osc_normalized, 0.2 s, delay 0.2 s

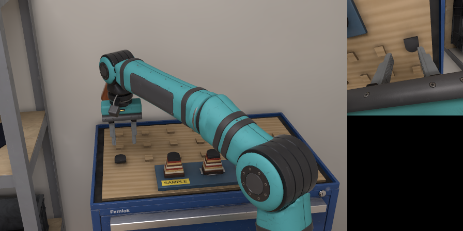R 471 558 88, 0 -1 -100, -39 92 -1, 47. Base. Camera -551 118 705, 86 24 -44, 27 -96 -1

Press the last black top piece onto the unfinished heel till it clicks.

[-0.001, -0.003, -0.008, 0.000, 0.000, 0.000, 0.15, 0.000, 0.000, 0.000]
